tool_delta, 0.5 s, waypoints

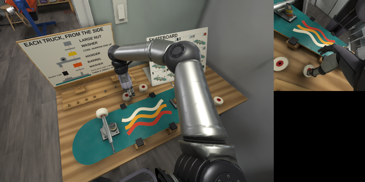R -31 507 415, 14 94 30, 21 27 -94, 68, tips 13 -1 104, 20 80 106, 5 79 105, -8 34 56. Base. Head -25 52. Camera 634, 0 79 62, 100 0 0

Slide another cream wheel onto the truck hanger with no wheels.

R542471541511540431501t500499500i500500500m500500500r500500499 B500500500
